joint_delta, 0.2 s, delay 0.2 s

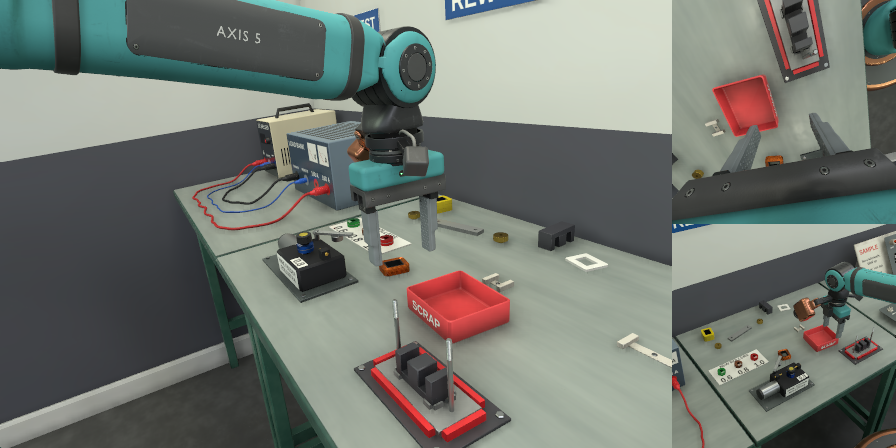R joints 6 -12 116 0 77 -76, 518 -50 121, -1 -1 -100, -94 34 0, 69. Camera 129 -408 357, 58 74 -34, 75 -65 -12

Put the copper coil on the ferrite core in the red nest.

R391587454504457678500
